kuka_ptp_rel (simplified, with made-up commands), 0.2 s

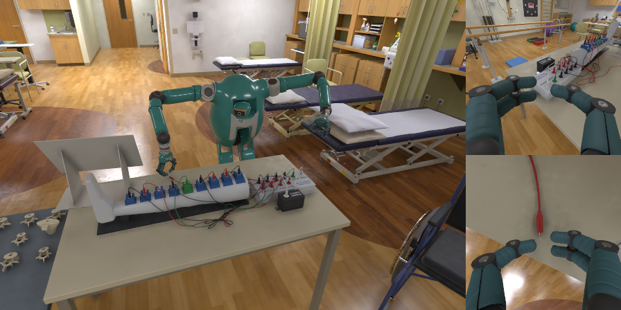R joints 34 94 -50 89 -84 63 -120, 364 -558 31, -1 1 -100, 57 -82 -1, 19, tips 0 -18 129, 12 18 130, -12 18 130. L joints 78 100 -93 110 -141 -23 -43, 524 310 253, 69 -67 -28, -70 -72 -1, 19, tips 0 19 130, 12 -17 130, -12 -17 130. Torso joints 474. Base. Camera 1744 -628 912, -83 28 -49, 31 95 2

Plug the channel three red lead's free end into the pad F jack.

R: PTP_REL {A1 1.24, A2 -3.38, A3 -0.69, A4 -0.89, A5 -3.51, A6 -0.06, A7 3.83}
L: PTP_REL {A1 -0.03, A2 0.10, A3 0.01, A4 0.08, A5 0.05, A6 -0.05, A7 -0.07}
L: GRIP(18.6)
